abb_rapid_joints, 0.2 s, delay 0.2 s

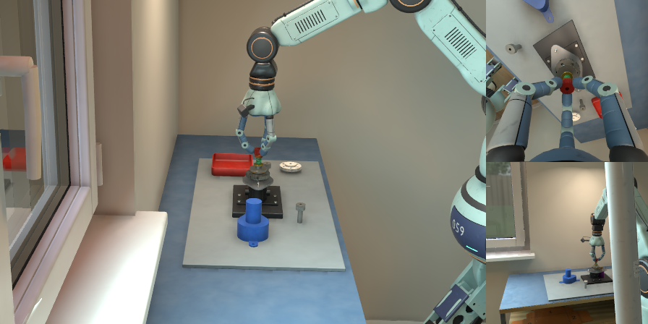R joints 24 30 83 4 59 52, 499 -228 156, 0 0 -100, 21 -98 0, 18, tips 0 -17 146, 15 10 146, -15 9 146. Torso joints 241. Base. Camera 1174 1484 781, -33 -88 -34, -94 34 3
MoveAbsJ [24.3,30.0,82.6,4.4,58.8,51.8], vmax, fine, tool0;
g_MoveTo 18.4;
Set_thumb [0.0,-16.8,145.9];
Set_index [14.8,9.9,145.9];
Set_middle [-14.7,8.6,145.7];
Set_torso [240.8];
Set_base [0.0,0.0,0.0];

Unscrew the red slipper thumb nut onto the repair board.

MoveAbsJ [24.2,30.1,82.2,4.1,59.3,0.6], vmax, fine, tool0;
g_MoveTo 3.4;
Set_thumb [0.0,-8.9,142.4];
Set_index [6.2,3.1,141.2];
Set_middle [-5.1,2.8,141.1];
Set_base [0.0,0.1,0.0];
